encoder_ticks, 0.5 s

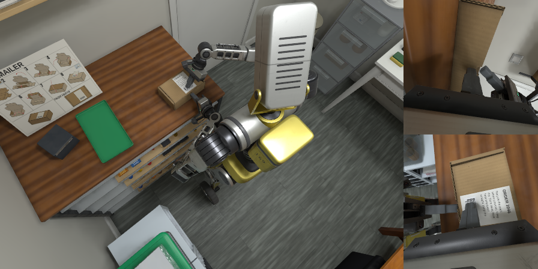R joints 60 19 -67 87 78 -75 -38, 452 41 943, -5 50 -86, 99 11 0, 0. L joints 8 23 -67 116 126 72 -12, 403 45 913, 96 -3 -27, 27 3 96, 0. Torso joints 473. Base. Camera -73 398 1921, 25 -24 -94, -59 -80 5
2726,2262,1286,3033,2939,1197,1617,0,2144,2306,1287,3367,3481,2864,1912,0,473,0,0,2048

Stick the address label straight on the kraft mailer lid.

2778,2335,1345,3130,3011,1110,1654,50,2125,2334,1274,3450,3475,2906,1879,40,473,0,0,2048
